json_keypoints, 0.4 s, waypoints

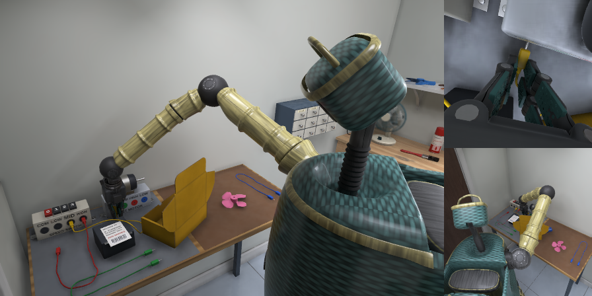R 861 -214 51, 10 -7 -99, -60 -80 -1, 13. Base. Camera 142 582 820, 29 -86 -42, -94 -33 3
{"arm": {"points": [848.8, -205.7, 170.5, 871.0, -200.9, 51.5, 851.2, -227.2, 51.3]}, "base": [0.0, 0.0, 0.000]}

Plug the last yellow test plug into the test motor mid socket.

{"arm": {"points": [857.2, -212.4, 172.2, 876.2, -213.4, 53.3, 864.1, -229.3, 53.2]}, "base": [-0.1, 0.0, 0.000]}
